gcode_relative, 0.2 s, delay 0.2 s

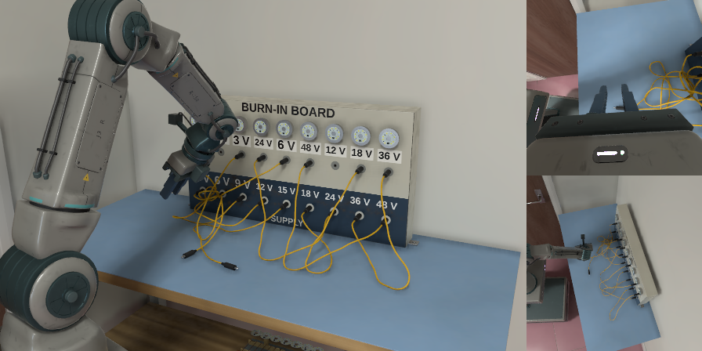R 476 227 162, -12 60 -79, 98 20 0, 26. Base. Camera -253 -696 545, 72 63 -29, 66 -75 -2

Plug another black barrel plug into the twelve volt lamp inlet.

G91 G1 X-9.1 Y-4.5 Z-10.5 A0.1 B-0.3 C12.7 S25.9
